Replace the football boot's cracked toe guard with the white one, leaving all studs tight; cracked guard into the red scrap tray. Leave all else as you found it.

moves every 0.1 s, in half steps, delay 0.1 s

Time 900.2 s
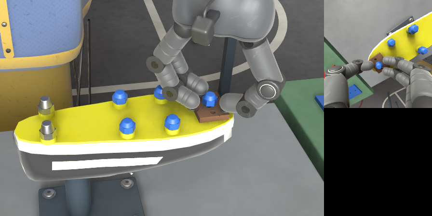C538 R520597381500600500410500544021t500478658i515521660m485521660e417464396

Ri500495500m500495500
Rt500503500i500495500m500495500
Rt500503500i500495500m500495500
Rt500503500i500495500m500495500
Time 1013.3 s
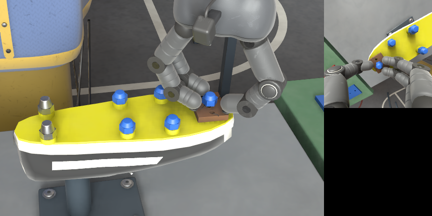C538 R521597380500600500410500543021t500477659i515520660m485521660e417463397

Rm500499500
Rm500498500
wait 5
R500498503498502499500t500504500i500496500m500496500
Rt500505500i500495500m500495500
R499498502500502500500t500505500i500495500m500495500
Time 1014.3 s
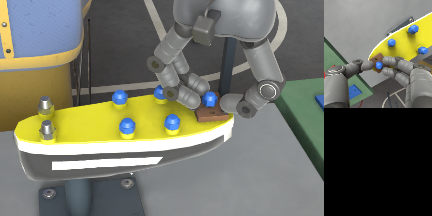C538 R521597381500600499410500544017t500480659i515519660m485519660e417463397

Rt500504500i500495500m500495500
Rt500503500i500495500m500495500
R500498503t500503500i500495500m500495500
Rt500499500i500495500m500495500
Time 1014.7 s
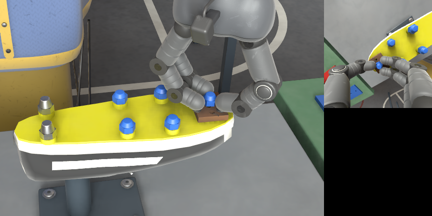C538 R521597380500600500410500544008t500484659i515514660m485514660e417463397

Ri500495500m500494500
Ri500500499m500494499
R500498503500498500500t500503499i500499499m500499499
Rt500506497i500498498m500499498
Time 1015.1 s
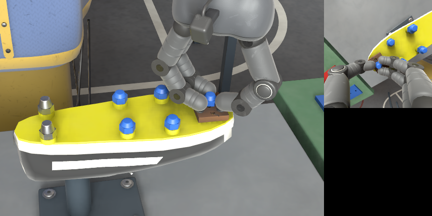C538 R520597381500600500410500544005t500483659i515510660m485510661e417463397

R502498501500498500500t500505497m500498498
Rt500501500i500499500m500498500
Rt500497501i500501500m500500501
Rt500496500i500502500m500501500
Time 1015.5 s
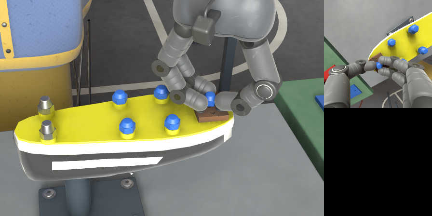C538 R521597381500600500410500543004t500484659i515511660m485512661e417463397

Rt500495500i500504500m500503500
Rt500495500i500505500m500504500
Rt500495500i500510500m500510500
Rt500498500i500507500m500510499
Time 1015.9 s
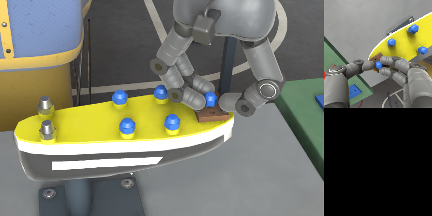C538 R521597381500600500410500543016t500478659i515517660m485516661e417463397

Rm500508499
Rt500501500i500501500m500502500
Rm500498500
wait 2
R499498502500502500500t500503500i500496500m500497500
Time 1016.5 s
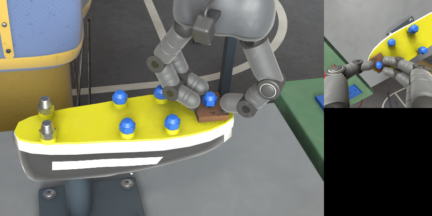C538 R521597381500600500410500543021t500478659i515521660m485521660e417463397

Rt500505500i500494500m500495500
R499498502500502500500m500495500
Rt500504500i500494500m500495500
R500498503t500503500i500494500m500495500
